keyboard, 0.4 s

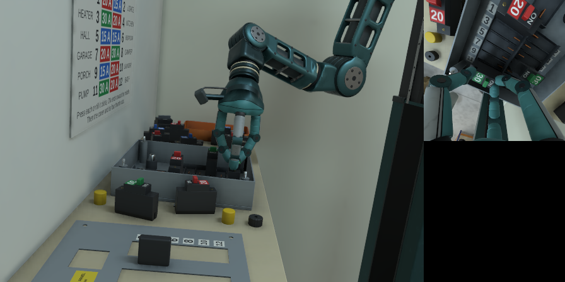R 67 223 836, -2 100 -1, 5 2 100, 27, tips 0 -46 153, 8 5 153, -9 5 153. Base. Camera 300, 2 23 97, 100 -10 0

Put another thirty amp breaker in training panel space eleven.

> f18 w1 x15
